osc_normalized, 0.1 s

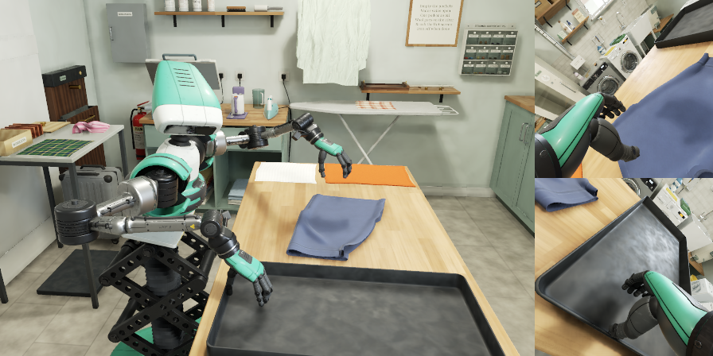R 350 -465 181, -13 0 -99, 99 -1 -13, 70, tips 15 5 125, 21 90 125, 4 90 126, -12 90 122, -28 90 109. L 605 108 300, 17 -7 -98, -89 42 -18, 71, tips 15 -4 125, 21 -90 125, 4 -89 125, -12 -90 122, -28 -92 108. Base. Camera 478 -1419 879, -7 93 -37, 100 8 0

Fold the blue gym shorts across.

[-0.009, -0.001, 0.005, 0.000, 0.000, 0.000, -0.50, -0.001, -0.013, 0.001, 0.000, 0.000, 0.000, 0.000, 0.000, 0.000, 0.000, 0.000, 0.000, 0.000, 0.000, 0.000, 0.000, 0.000, 0.000, 0.000, 0.000, 0.000, -0.48, 0.000, 0.000, 0.000, 0.000, 0.000, 0.000, 0.000, 0.000, 0.000, 0.000, 0.000, 0.000, 0.000, 0.000, 0.000, 0.000, 0.000, 0.000]
